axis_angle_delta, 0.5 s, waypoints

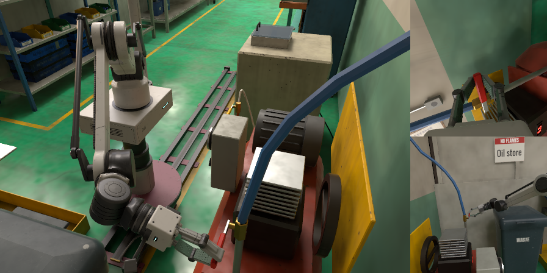R 672 -738 951, 93 1 -36, -36 6 -93, 19. Base. Camera 769 -1091 1518, -26 77 -58, 95 33 0

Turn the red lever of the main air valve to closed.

position: 0.0 -0.3 -1.4; rotation: 0.93 0.27 -0.24 4.4; gripper: 0.9
base: 0.0 0.0 0.0
